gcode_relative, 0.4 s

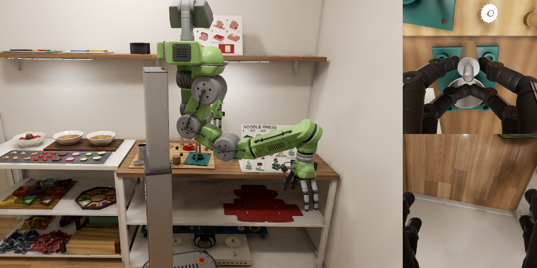R 378 -423 987, 0 0 -100, 0 100 0, 126, tips 18 -74 147, 18 74 147, -18 74 147, -18 -74 147. L 348 561 957, 0 1 -100, 26 97 1, 17, tips 18 15 147, 18 -18 147, -18 -4 142, -18 6 143. Base. Camera -201 -1240 1522, 22 93 -30, 97 -23 1

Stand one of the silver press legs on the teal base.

T1 G91 G1 X0.0 Y-0.4 Z-0.2
T2 G91 G1 X27.8 Y-64.7 Z-33.9 A0.0 B0.0 C0.0 S2.2
